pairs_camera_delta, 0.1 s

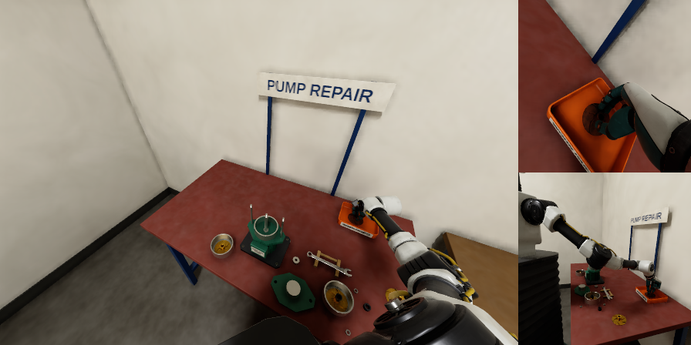R 486 213 857, 0 79 61, 14 -61 78, 22, tips 15 28 124, 24 65 125, 6 65 126, -10 41 63, -21 39 57. Base. Camera 733, 0 -78 -62

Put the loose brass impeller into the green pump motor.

position x=-8 y=-19 z=-23 rotation rx=+0.4 ry=-1.2 rz=-0.9 grip=+1 index index_x=+0 index_y=-1 index_z=+0 middle middle_x=+0 middle_y=+0 middle_z=+0 ring ring_x=+0 ring_y=+0 ring_z=-1 little little_x=+0 little_y=+0 little_z=+1 | base forward=+0 left=+0 turn_left=+0.0
